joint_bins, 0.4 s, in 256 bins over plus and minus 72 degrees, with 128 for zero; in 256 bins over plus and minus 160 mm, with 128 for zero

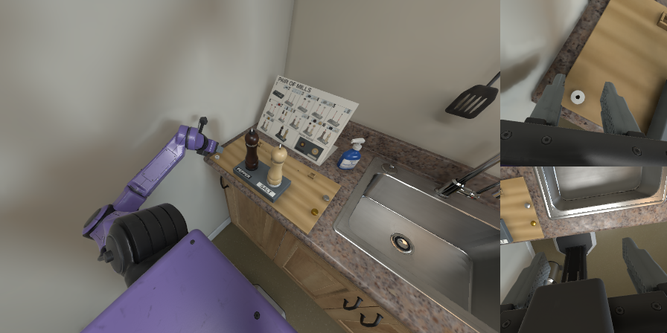R joints 142 0 18 25 60 -162 81, 552 -199 487, 0 0 -100, 0 -100 0, 94. L joints 148 133 44 120 26 84 -9, 438 549 77, 61 19 -77, 29 -96 0, 46. Torso joints 803. Base. Head 41 49. Camera 109 52 602, 50 43 -75, 66 -75 0

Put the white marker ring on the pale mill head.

128 128 128 128 128 128 128 255 128 128 127 127 128 126 128 124 128 128 128 128 128 128
